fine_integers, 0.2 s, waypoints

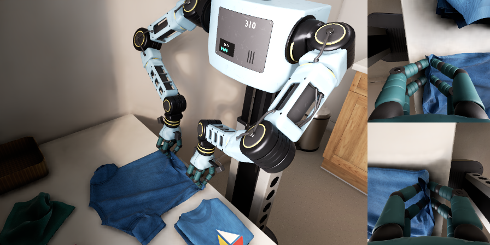R 237 -194 21, 14 0 -99, -99 0 -14, 0, tips 19 -11 130, 19 5 127, -19 6 128, -19 -7 129. L 238 2 20, 14 0 -99, 99 0 14, 0, tips 20 9 128, 19 -7 128, -19 -9 129, -19 7 128. Base. Camera 728 520 759, -51 -65 -56, -79 61 3
23671,-19382,2052,-21487,21473,-1495,0,1866,-1054,12956,1857,517,12723,-1857,585,12819,-1857,-709,12870,23755,186,2040,21425,21506,1578,0,1954,902,12841,1857,-687,12821,-1857,-900,12863,-1857,698,12824,0,0,0

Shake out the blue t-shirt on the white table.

23596,-19336,2002,-21397,21571,-1481,0,1866,446,12156,1857,-1283,11623,-1857,-1415,11619,-1857,1391,11570,23727,310,2005,21583,21477,1425,0,1854,-398,12241,1857,1313,11721,-1857,1200,11663,-1857,-1402,11624,-6,-6,3
